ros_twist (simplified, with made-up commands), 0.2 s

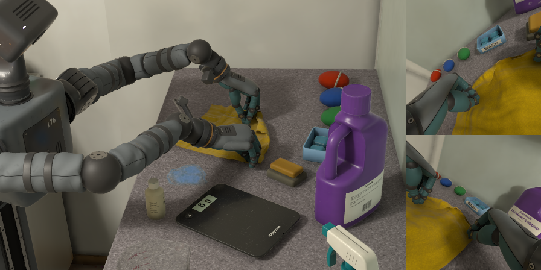R 454 313 17, 17 40 -90, 79 50 37, 0, tips 15 45 125, 23 51 126, 4 49 125, -13 48 122, -28 49 109. L 379 479 18, 4 2 -100, -90 -43 -5, 0, tips 14 -44 125, 21 -51 126, 4 -48 126, -13 -47 122, -27 -48 109. Camera 994 -954 879, -40 77 -50, 90 44 -5

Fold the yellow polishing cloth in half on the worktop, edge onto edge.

right_twist: {linear: {x: 0.000, y: 0.000, z: 0.000}, angular: {x: 0.00, y: 0.00, z: 0.00}}
right_gripper: {position: 0.000}
right_thumb: {thumb_x: 0.000, thumb_y: 0.000, thumb_z: 0.000}
right_index: {index_x: 0.000, index_y: 0.000, index_z: 0.000}
right_middle: {middle_x: 0.000, middle_y: 0.000, middle_z: 0.000}
right_ring: {ring_x: 0.000, ring_y: 0.000, ring_z: 0.000}
right_little: {little_x: 0.000, little_y: 0.000, little_z: 0.000}
left_twist: {linear: {x: 0.020, y: 0.003, z: 0.060}, angular: {x: 0.00, y: 0.00, z: 0.00}}
left_gripper: {position: 0.000}
left_thumb: {thumb_x: 0.000, thumb_y: 0.000, thumb_z: 0.000}
left_index: {index_x: 0.000, index_y: 0.000, index_z: 0.000}
left_middle: {middle_x: 0.000, middle_y: 0.000, middle_z: 0.000}
left_ring: {ring_x: 0.000, ring_y: 0.000, ring_z: 0.000}
left_little: {little_x: 0.000, little_y: 0.000, little_z: 0.000}
